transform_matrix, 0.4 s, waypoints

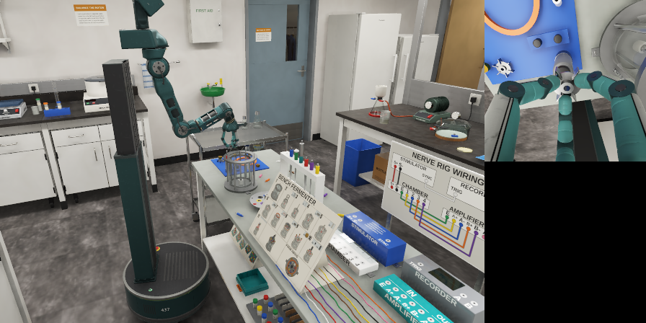R 449 134 186, 1 1 -100, -45 -89 -1, 23, tips 0 -17 152, 19 11 152, -18 10 152. Base. Camera 252 -1790 875, 12 92 -38, 99 -14 -2
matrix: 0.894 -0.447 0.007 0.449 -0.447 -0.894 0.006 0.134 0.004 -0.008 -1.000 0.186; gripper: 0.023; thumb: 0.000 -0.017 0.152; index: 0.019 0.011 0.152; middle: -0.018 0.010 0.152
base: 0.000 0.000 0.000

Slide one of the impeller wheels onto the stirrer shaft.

matrix: 0.876 -0.482 0.001 0.472 -0.482 -0.876 -0.003 0.047 0.002 0.002 -1.000 0.234; gripper: 0.008; thumb: 0.000 -0.006 0.147; index: 0.003 0.002 0.144; middle: -0.001 0.000 0.143
